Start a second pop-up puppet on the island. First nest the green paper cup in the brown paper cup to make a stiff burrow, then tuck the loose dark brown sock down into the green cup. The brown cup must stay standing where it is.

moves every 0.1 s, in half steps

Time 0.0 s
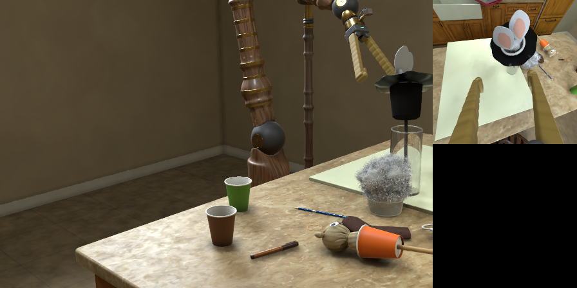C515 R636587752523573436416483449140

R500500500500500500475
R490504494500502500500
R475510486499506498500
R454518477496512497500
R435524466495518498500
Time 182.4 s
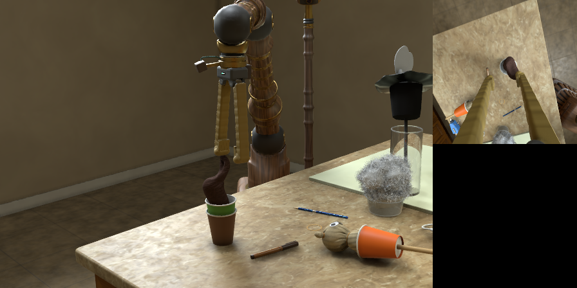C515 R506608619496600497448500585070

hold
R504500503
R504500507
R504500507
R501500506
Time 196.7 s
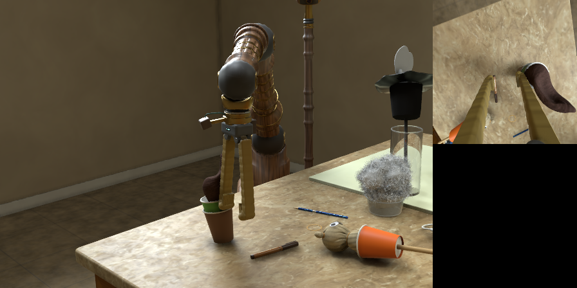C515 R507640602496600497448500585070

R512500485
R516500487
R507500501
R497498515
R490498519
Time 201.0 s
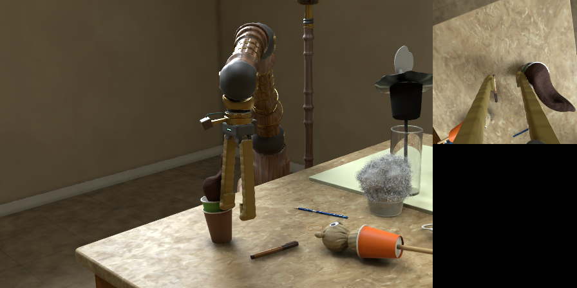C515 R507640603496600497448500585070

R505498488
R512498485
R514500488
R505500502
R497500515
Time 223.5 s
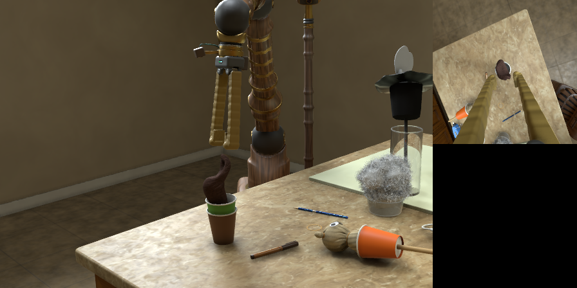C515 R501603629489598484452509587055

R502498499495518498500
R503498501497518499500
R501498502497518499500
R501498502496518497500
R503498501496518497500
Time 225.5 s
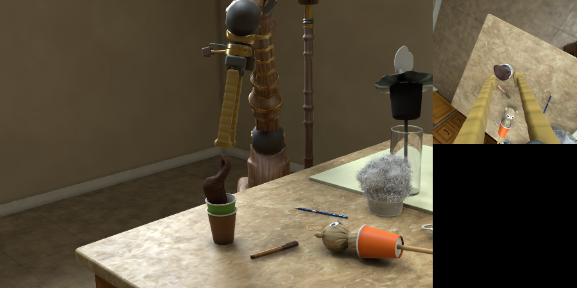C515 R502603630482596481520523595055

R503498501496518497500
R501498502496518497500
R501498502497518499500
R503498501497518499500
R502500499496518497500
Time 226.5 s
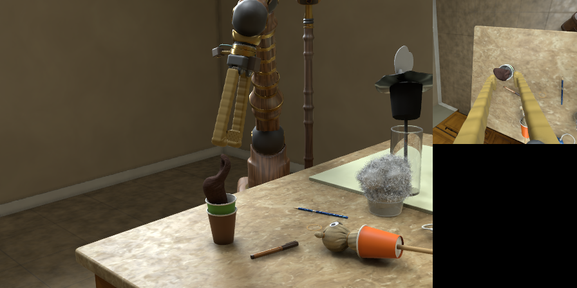C515 R503603630478596481551528581055

R503500501496518497500
R502500499496518497500
R500498500497518499500
R501498502497518499500
R501498502497520499500
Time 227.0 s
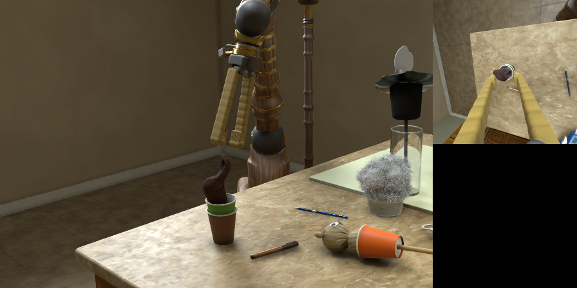C515 R503602630476595482565529570055

R501500502497520499500
R501500502496518497500
R501500502496518497500
R500500500497518499500
R502500499497516499500
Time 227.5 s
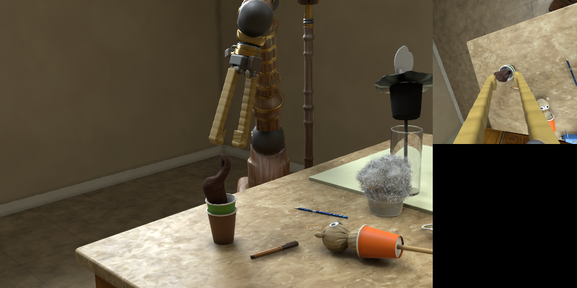C515 R504602630474595484577530556055

R503498501497514499500
R501500502497512499500
R500500500
hold
hold
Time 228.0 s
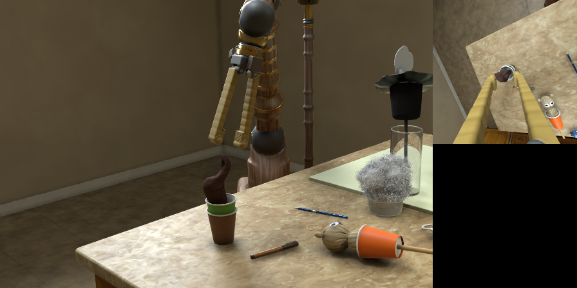C515 R504602630474595484581531549055

hold
R500502500
R497506499
R497510499
R497510499
R497510499
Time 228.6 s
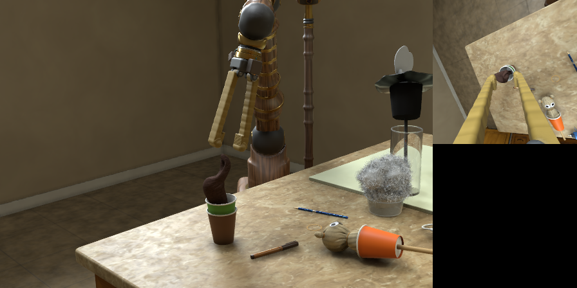C515 R503605630474595484581531549055

R496510497
R496510497
R497510499
R497510499
R497510499
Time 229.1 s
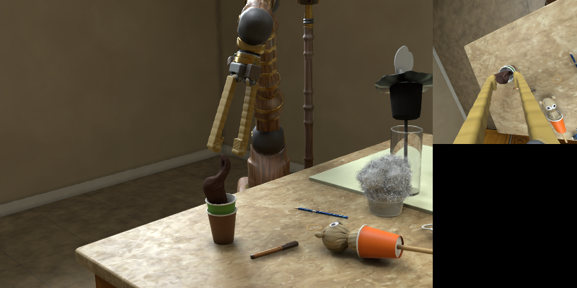C515 R502608629474595484581531550055

R496510497
R496510497
R497510499
R497510499
R497510499
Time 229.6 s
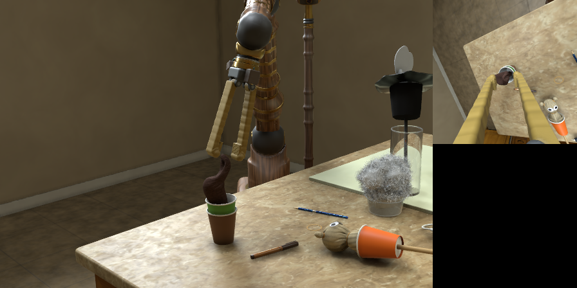C515 R502611629474595484581531550055

R497510499
R496508497
R495510498
R496510500
R497510499
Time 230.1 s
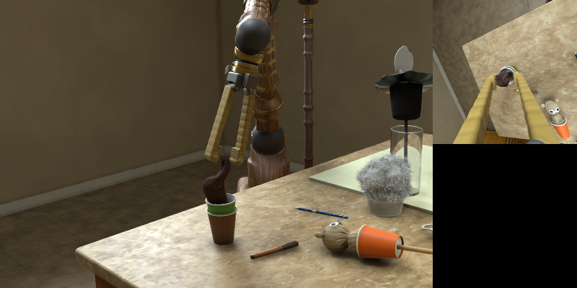C515 R501614629474595484581531550055

R498510496
hold
hold
hold
R498508501500500500487
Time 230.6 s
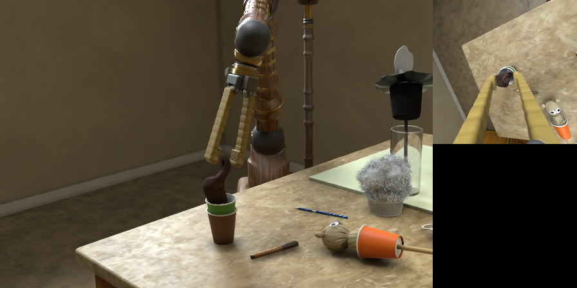C515 R501615628474595484581531549055

R500514500500500500481
hold
R501502502
hold
hold
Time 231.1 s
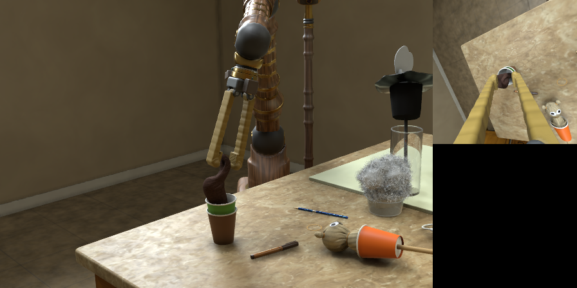C515 R501617628474595484581531550041

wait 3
R500500500500500500496
hold
R500498500500500500493
hold
hold
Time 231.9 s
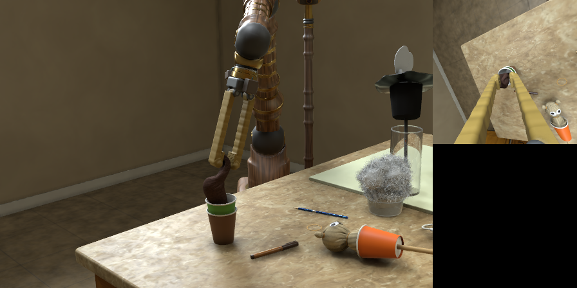C515 R501616628474595484581531550029

hold
R498500501500500500497
hold
R499500498500500500496
R499498498
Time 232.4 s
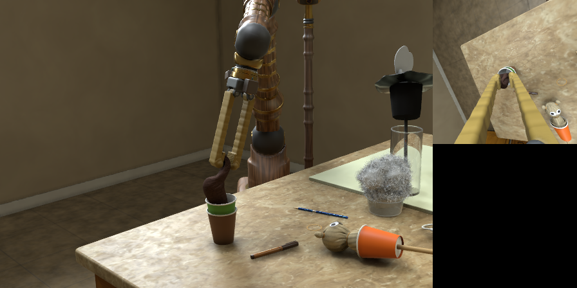C515 R501617628474595484581530549025

hold
hold
R498498501
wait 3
R497498499498500501494
hold
hold
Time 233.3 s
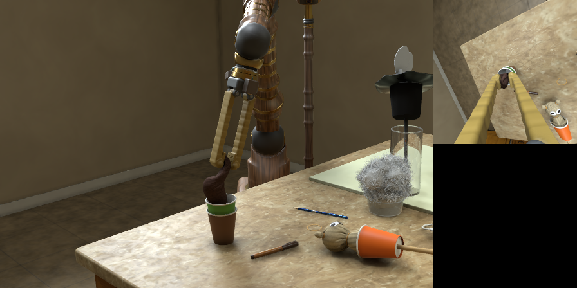C515 R501617628474595484582531549024

R500498500
hold
hold
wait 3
R498498501501500502500
hold
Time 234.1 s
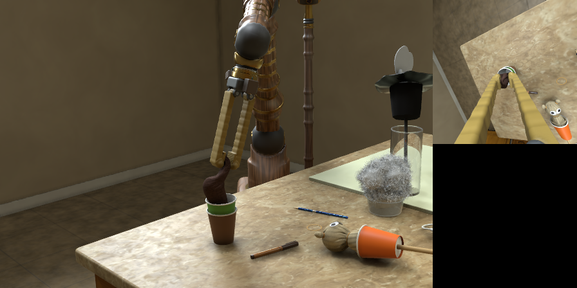C515 R501617628474595484582530548023

hold
R499500498498498501490
hold
hold
R498498501501498502500
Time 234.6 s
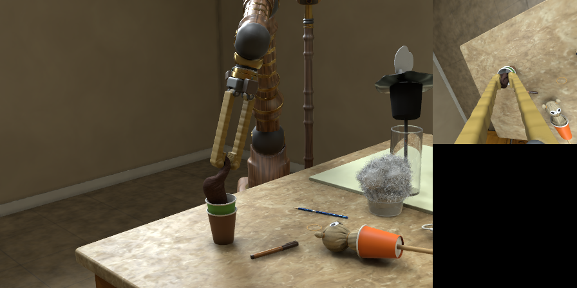C515 R501617628474595484582530548023

hold
hold
hold
R498498501499498503500
R498498501501500502500
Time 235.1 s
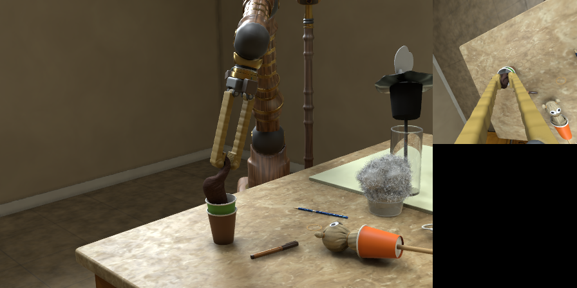C515 R501617628475596485583529548022

hold
hold
R500496500499498503500
hold
R500496500499498503500
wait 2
R500498500499498503510
R500498500499498503505
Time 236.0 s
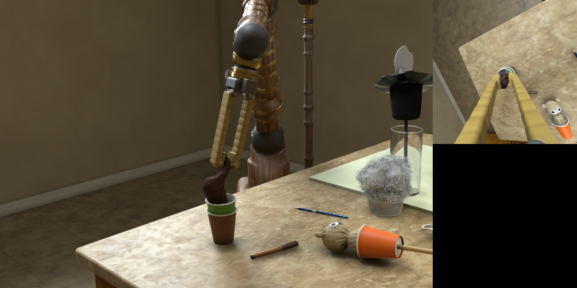C515 R501617628475596487584528547022

hold
hold
R500498500
hold
R500500500498504501500
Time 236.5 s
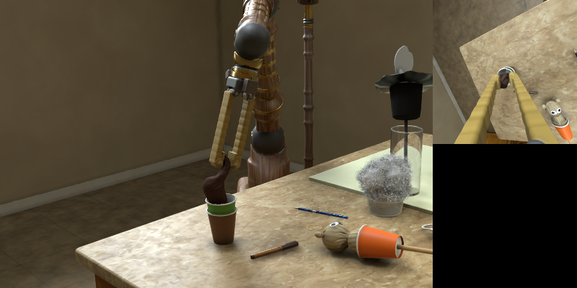C515 R501617628474596486583529547027

R497502499495514498500
R497502499494520497494
R500502500494522497500
R500500500496518497500
hold
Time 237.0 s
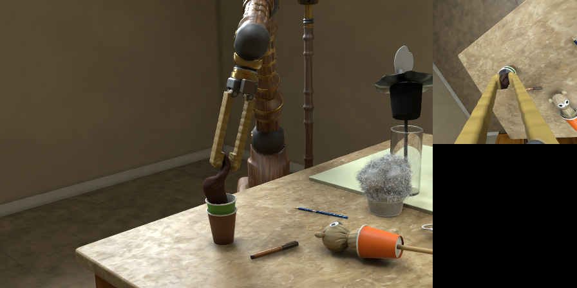C515 R501617628475596486590528532023

R498498501501496502504
R500494500504482503500
R500494500507472505500
R500494500508468507500
R501496502507470505496
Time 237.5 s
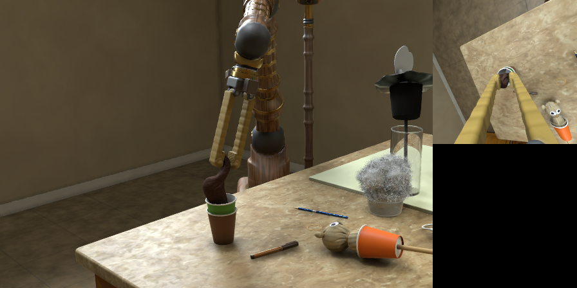C515 R501616628474596486580529552027

R500498500507472505500
R500500500506478503494
R500500500
R500500500500502500500
R500502500496514497510
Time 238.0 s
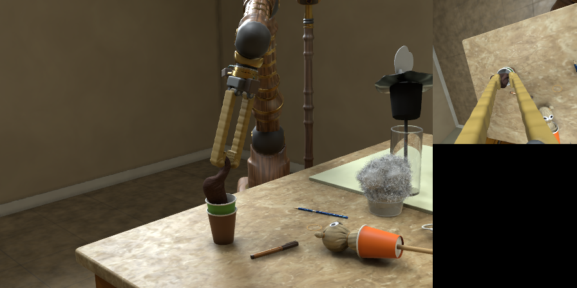C515 R501616628474596486574529561026

R499504498494520497500
R497504499494520497500
R497502499495516498503
hold
hold
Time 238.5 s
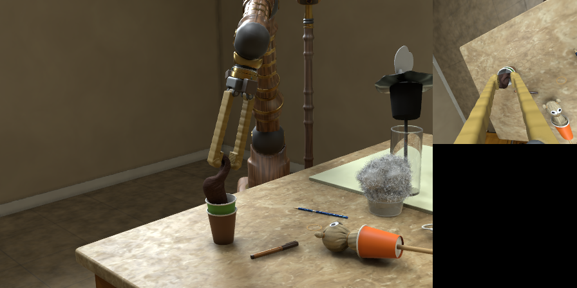C515 R501617628475596486583529548037

hold
R501500502500500500486
hold
R500498500
hold
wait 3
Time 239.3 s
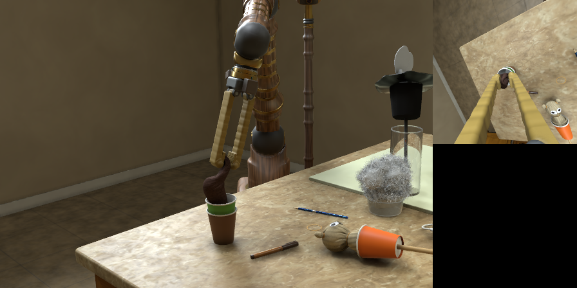C515 R501617628475596486583529547024

hold
R500500500500500500516
hold
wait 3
R500498500
hold
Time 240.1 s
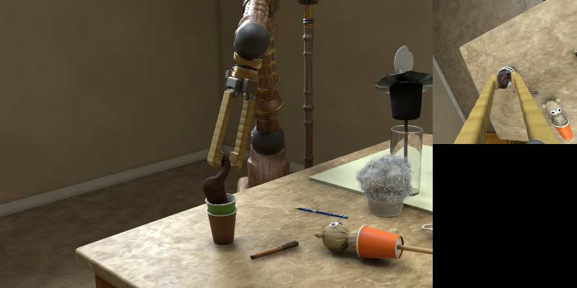C515 R501617628475596486583529547040

hold
R500500500500500500515
hold
hold
hold
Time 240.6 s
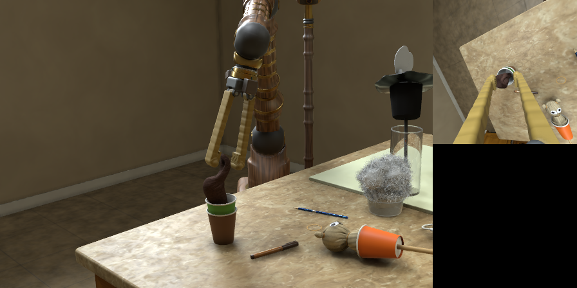C515 R501617628475596486583529547055

R501490502500500500515
R506476503
R510462506
R512456510
R512454510
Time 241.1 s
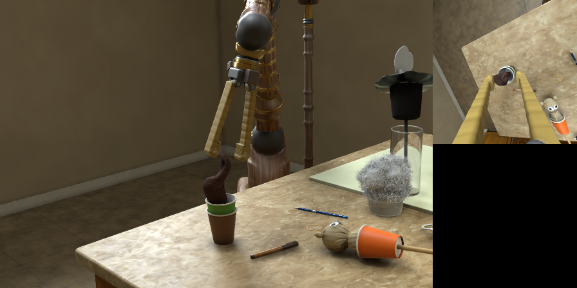C515 R503610630475596486583529547070

R515454510
R516454514500500500530
R516456521
R518454531
R524450546
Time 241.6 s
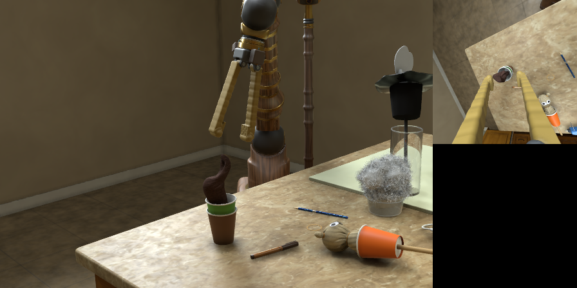C515 R507597635475596486583529547078

R528446558
R527444560
R526448559
R522454551
R517464541
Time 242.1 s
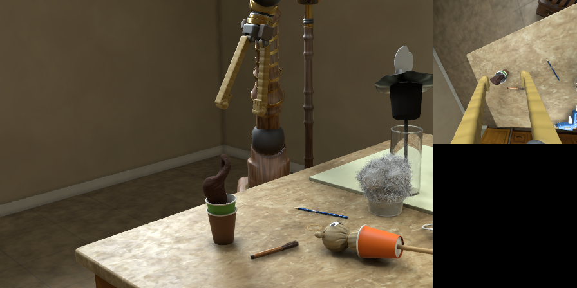C515 R514584650474596485583530547100

R513474529
R508486516
hold
hold
hold
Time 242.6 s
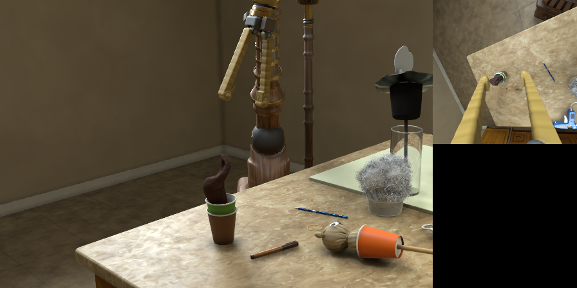C515 R515580654475596486583529547100

hold
hold
hold
hold
hold
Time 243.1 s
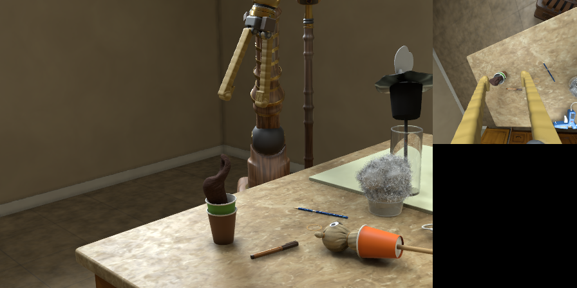C515 R515580654475596486583529547100

hold
hold
hold
hold
hold
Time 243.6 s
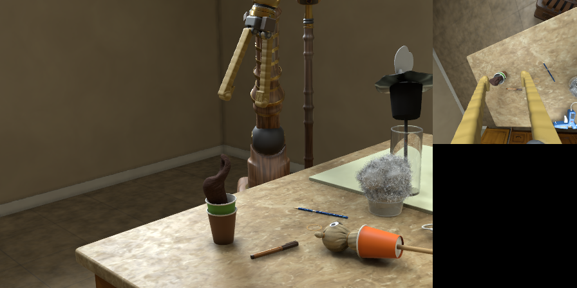C515 R515580654475596486583529547100

done
